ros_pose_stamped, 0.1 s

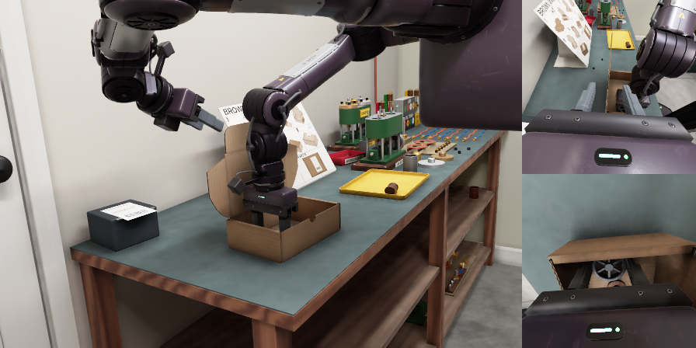R 457 60 18, 0 0 -100, 100 -2 0, 57. L 546 131 274, 0 -87 -50, -100 1 0, 46. Base. Camera -139 782 397, 63 -74 -24, -77 -64 -6
right_pose: {position: {x: 0.4567, y: 0.0601, z: 0.0176}, orientation: {x: -0.716, y: -0.698, z: -0.001, w: 0.001}}
right_gripper: {position: 0.0570}
left_pose: {position: {x: 0.5465, y: 0.1309, z: 0.2736}, orientation: {x: 0.610, y: -0.614, z: 0.354, w: 0.354}}
left_gripper: {position: 0.0456}
base: {forward: 0.0000, left: 0.0000, turn_left: 0.000}

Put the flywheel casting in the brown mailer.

right_pose: {position: {x: 0.4574, y: 0.0582, z: 0.0178}, orientation: {x: -0.716, y: -0.698, z: -0.001, w: 0.000}}
right_gripper: {position: 0.0472}
left_pose: {position: {x: 0.5463, y: 0.1310, z: 0.2738}, orientation: {x: 0.610, y: -0.615, z: 0.354, w: 0.354}}
base: {forward: 0.0001, left: -0.0001, turn_left: 0.000}
